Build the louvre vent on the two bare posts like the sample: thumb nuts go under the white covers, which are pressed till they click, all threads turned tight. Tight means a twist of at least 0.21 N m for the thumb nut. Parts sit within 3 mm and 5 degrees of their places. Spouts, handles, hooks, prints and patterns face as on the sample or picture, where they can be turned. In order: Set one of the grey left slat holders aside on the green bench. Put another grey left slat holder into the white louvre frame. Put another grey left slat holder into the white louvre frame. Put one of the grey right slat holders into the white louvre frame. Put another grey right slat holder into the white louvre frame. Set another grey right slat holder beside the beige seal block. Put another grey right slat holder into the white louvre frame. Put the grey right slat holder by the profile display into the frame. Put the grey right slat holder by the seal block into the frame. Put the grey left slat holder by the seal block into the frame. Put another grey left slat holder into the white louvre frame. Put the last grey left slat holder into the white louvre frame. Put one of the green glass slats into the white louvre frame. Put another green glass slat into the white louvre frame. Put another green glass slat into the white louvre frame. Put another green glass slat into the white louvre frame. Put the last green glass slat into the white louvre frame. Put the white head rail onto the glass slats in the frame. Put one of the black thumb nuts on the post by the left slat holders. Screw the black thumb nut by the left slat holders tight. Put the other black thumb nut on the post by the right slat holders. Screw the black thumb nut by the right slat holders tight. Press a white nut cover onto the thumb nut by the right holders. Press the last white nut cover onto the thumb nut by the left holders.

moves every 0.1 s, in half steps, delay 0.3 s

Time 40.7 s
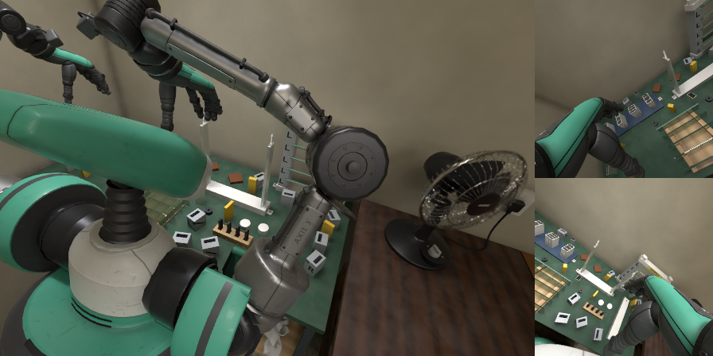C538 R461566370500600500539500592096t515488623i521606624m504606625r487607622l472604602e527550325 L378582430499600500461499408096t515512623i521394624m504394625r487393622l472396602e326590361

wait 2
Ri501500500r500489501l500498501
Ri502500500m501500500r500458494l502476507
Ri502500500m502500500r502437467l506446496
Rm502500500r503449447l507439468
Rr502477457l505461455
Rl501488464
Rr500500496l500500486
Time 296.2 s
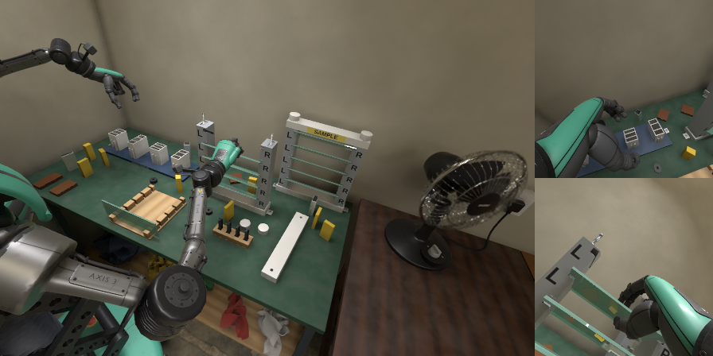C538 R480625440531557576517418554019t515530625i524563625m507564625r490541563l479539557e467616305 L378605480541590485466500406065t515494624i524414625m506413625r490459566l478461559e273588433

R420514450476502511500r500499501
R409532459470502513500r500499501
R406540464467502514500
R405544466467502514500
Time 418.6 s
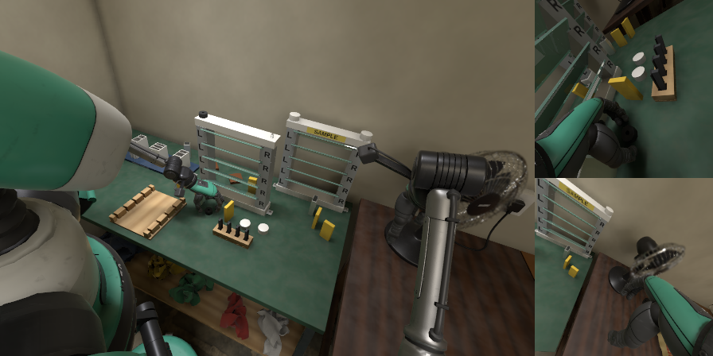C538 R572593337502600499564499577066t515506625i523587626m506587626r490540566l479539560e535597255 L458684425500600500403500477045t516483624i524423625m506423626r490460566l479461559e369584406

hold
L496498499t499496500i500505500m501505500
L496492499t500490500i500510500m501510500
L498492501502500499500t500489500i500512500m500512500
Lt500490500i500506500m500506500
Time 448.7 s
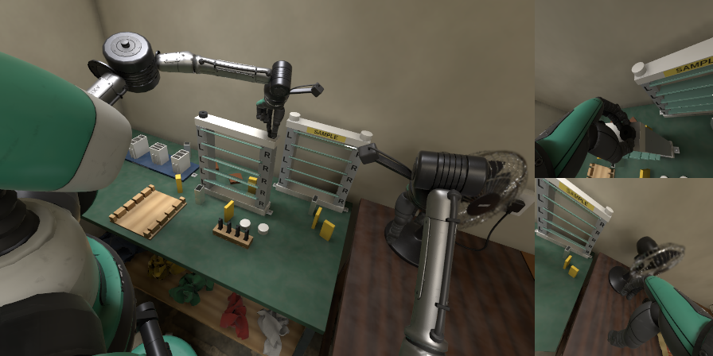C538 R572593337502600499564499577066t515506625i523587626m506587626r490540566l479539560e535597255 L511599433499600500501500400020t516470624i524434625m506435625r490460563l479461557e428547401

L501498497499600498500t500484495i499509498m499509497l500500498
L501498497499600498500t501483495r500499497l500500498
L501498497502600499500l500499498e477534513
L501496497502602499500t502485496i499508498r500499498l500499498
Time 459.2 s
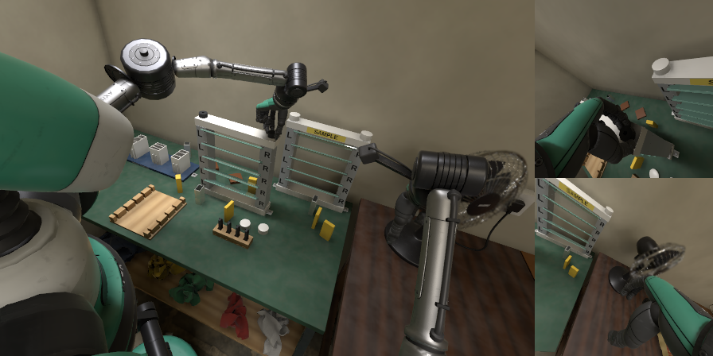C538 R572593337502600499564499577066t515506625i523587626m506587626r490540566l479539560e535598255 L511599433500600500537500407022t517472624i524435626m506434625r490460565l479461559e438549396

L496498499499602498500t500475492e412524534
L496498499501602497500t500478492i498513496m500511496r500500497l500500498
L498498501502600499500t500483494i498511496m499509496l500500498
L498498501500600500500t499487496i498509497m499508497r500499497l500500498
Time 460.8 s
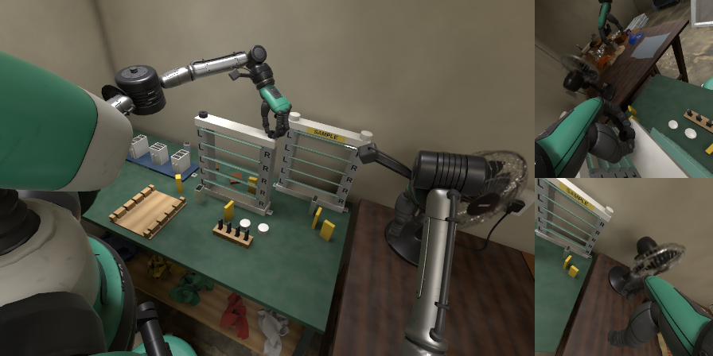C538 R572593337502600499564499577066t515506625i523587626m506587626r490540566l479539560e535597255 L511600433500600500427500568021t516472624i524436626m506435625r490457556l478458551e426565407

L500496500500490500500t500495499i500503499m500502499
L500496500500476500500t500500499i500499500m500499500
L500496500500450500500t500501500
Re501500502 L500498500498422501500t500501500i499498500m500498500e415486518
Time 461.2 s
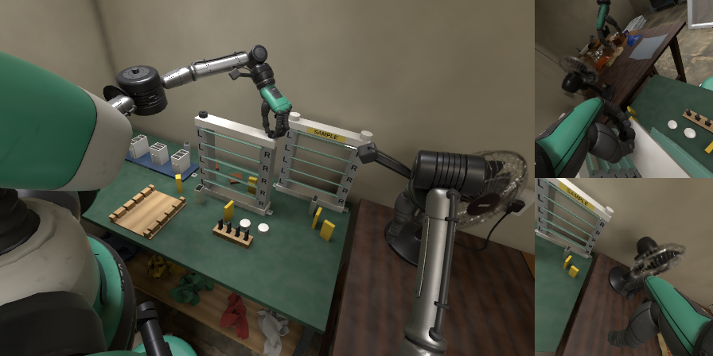C538 R572593337502600499564499577066t515506625i523587626m506587626r490540566l479539560e535597255 L511600433500600500427500568022t515472624i524436625m507435625r490457556l478458551e427565407

L499500498498404501500t501501500i500497500m500498500
L497500499498400501500t501503500i500496500m500496500
L499500498499400498500t500504500i500494500r500502504l501502502
L501502497499400498500t500503500i500496500r500501503l501503503e476464492
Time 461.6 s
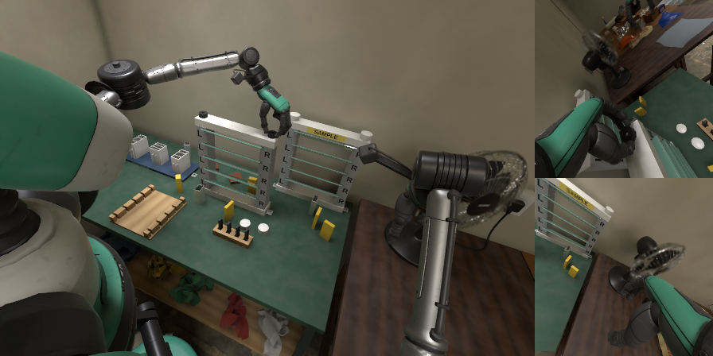C538 R572593337502600499564499577066t515506625i523587626m506587626r490540566l479539560e535597255 L511599433499600501405499531026t515474624i524434626m507432625r490457556l478458551e416563410

L501500497497398499500r500502507l500502505
L502498499498398501500
L502500499499398503500r500500504l500500503e546458479
L502500499501398502500r500500502
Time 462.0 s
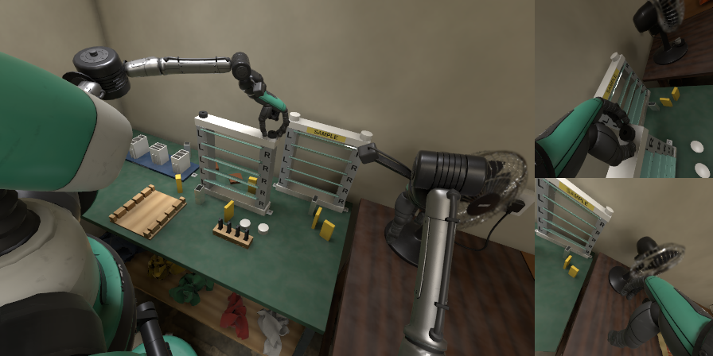C538 R572593337502600499564499577066t515506625i523587626m506587626r490540566l479539560e535597255 L511600433500600500409500459034t515478624i524428626m507429625r490458559l479461554e405558410

L500500500501398502500r500500502l501500502e576464468
L500500500499398503500
L500498500499398503500r500500502l500500502
L502500499499398503500e599500456
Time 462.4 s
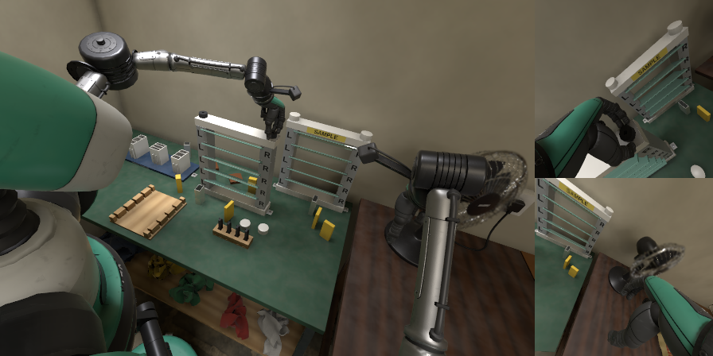C538 R572593337502600499564499577066t515506625i523587626m506587626r490540566l479539560e535597255 L511599433501600500461500408034t515478624i524428626m507429625r490459564l478461557e413550406

L501502497499398503500l500500501
L501500497498398501500
L501502497498410501500
L501500497498424501500
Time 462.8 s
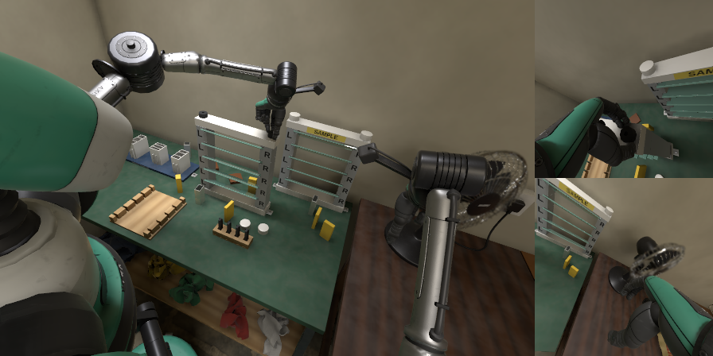C538 R572593337502600499564499577066t515506625i523587626m506587626r490540566l479539560e535597255 L511599434501600501534500406034t515478624i524428626m507429625r490459566l478461559e431547398

L501500497499448503500
L499500498
L497500499500496500500
hold
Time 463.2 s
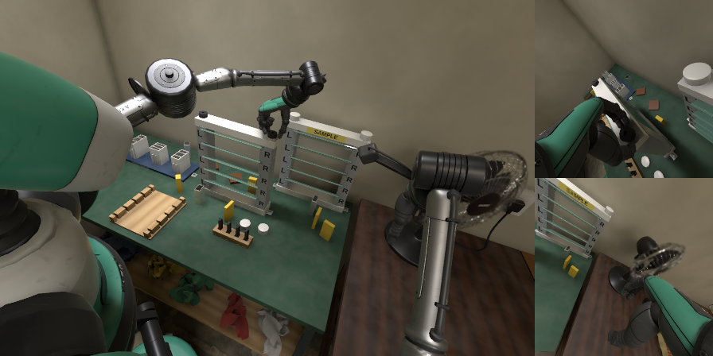C538 R572593337502600499564499577066t515506625i523587626m506587626r490540566l479539560e535597255 L512599433500600500582500443034t515478624i524428626m507429625r490459566l479461560e451555388

Li500502500m500501500
L500500500500508500500t500496500i500506500m500505500
L500500500500522500500
L500498500502544499500t499496500i500506500m500505500e446456534
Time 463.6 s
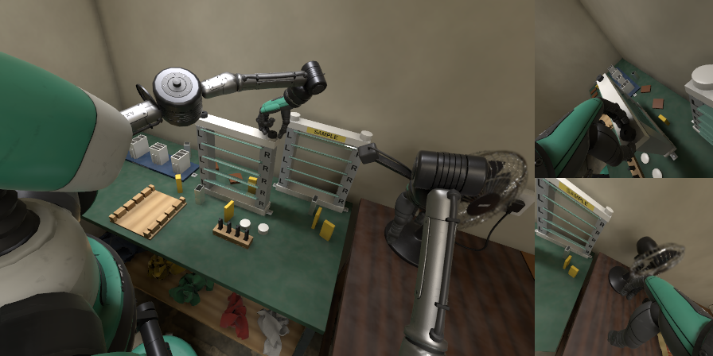C538 R572593337502600499564499577066t515506625i523587626m506587626r490540566l479539560e535597255 L511599433500600500585500448034t515478624i524428626m507429625r490459566l479461560e456558385

L498498501502568499500t499496501m500501500
L496498499500584500500t500497500i500501499
L497500499500594500500t500497499i500504499m500503499e408466546
L499500498500598500500t501485495i499509497m499508497r500500498l500500498
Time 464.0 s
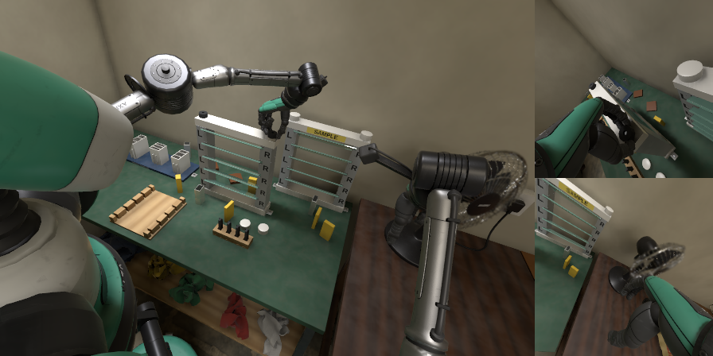C538 R572593337502600499564499577066t515506625i523587626m506587626r490540566l479539560e535597255 L512600433500600501570501429025t515474624i524434626m507433626r490459566l479461560e449554389

L499500496500600500500t501476492i498514496m499513495r500500497l501500497
L499498496500600500500e405508538
L497498497499600498500i498513496m500512495r500500497l501499497
L497498497499600498500t500479493r500500497e422528530
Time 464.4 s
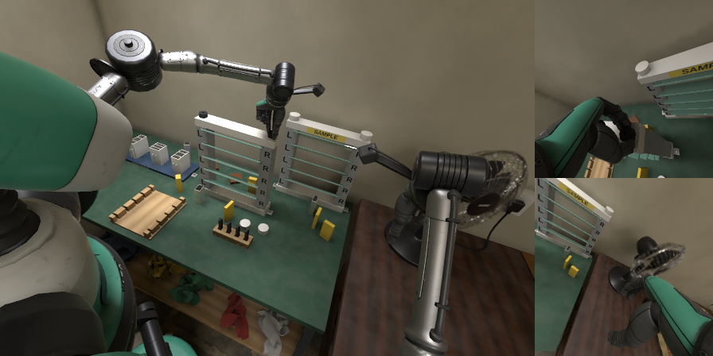C538 R572593337502600499564499577066t515506625i523587626m506587626r490540566l479539560e535597255 L511600433500600500509500400021t516472624i524436625m506435625r490459565l479461559e430546399

L497498499500600500500t500481494i498512497m500511496l500500498
L499498496500602500500t499484495i498510497m500510496r500500497l500500498
L497498499499600498500t499486495i498509497m500509497l500500498e467538516
L497498499499600498500t499488497i499508498m500508498r500500497l500499498
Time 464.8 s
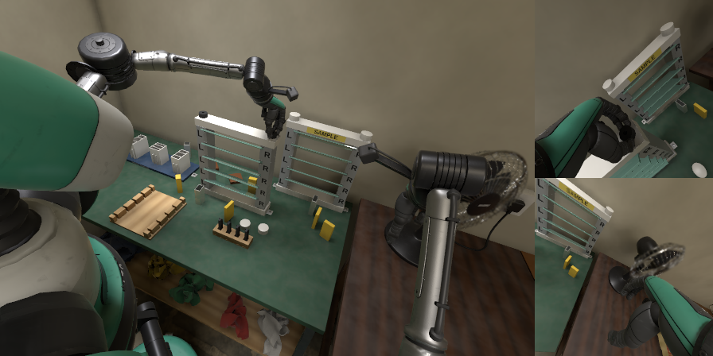C538 R572593337502600499564499577066t515506625i523587626m506587626r490540566l479539560e535597255 L511600433500600500439500421020t516471624i524436625m506435625r490459562l479460555e412550406

L497496499499600498500t499490497i499507498m500507498r500499497l500499498
L497496499499600498500
L497496499500600500500t499491497l500499499
L499496498500596500500t499492498i499506498r499499499l500499499e583514489
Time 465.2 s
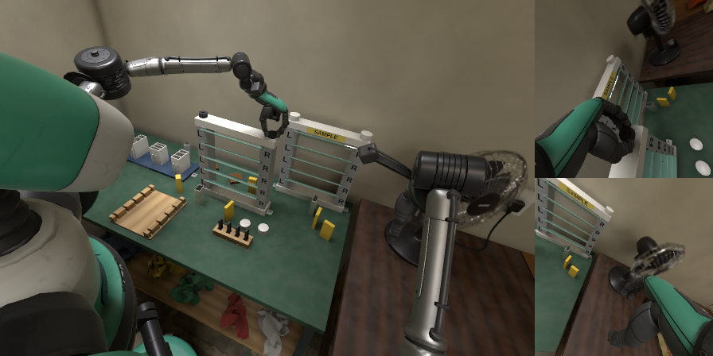C538 R572593337502600499564499577066t515506625i523587626m506587626r490540566l479539560e535598255 L511600433499600501401500483021t515471624i524436626m506434626r491459558l479460553e405558410

L499496498500586500500
L497496499499566498500t499489497r499499499
L497498499500534500500r500499499
Lt499492498i499504499m500505498
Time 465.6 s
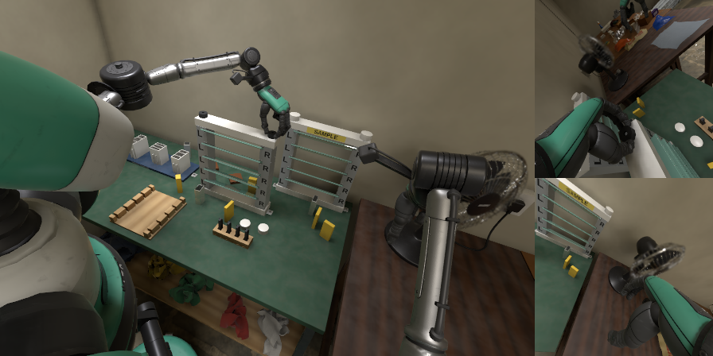C538 R572593337502600499564499577066t515506625i523587626m506587626r490540566l479539560e535597255 L511600433500600501414499551022t515472624i524437625m507435626r490458557l478459551e417564410

L497496499
L497496499500500500500
L499496498500496500500t500495499i499503500m500503499
L499496498500482500500t500499500i500501500m500501500
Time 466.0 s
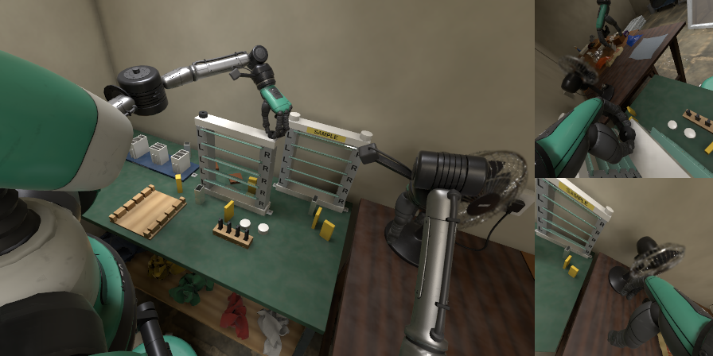C538 R572593337502600499564499577066t515506625i523587626m506587626r490540566l479539560e535597255 L511600433500600500427500569022t515472624i524437625m507435626r490457556l478458551e428565407

L497496499500462500500t500501500i500499500m500499500
Re500502500 L498498501500432500500t500501500i500498500m500498500e419486518
L498498501500410500500t501502500i500497500m500498500
L497500499497400499500t501502500m500498500
